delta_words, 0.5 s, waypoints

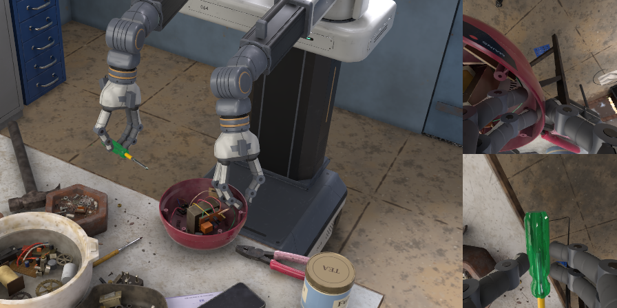R -199 896 1221, -8 97 -23, 76 21 62, 16, tips 0 -17 145, 12 16 146, -12 16 146. L 77 918 1077, 14 90 -41, 94 0 33, 9, tips 0 12 145, 12 -20 146, -12 -9 146. Camera 1753, 4 60 80, 100 -6 0

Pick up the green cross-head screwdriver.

R right 34 up 6 away 81 tipaway 3 cw 47 tipright 25 close 14t500522490i500483493m500483493 L left 6 up 27 away 12 tipaway 0 open 53t500530500i500472500m500470501
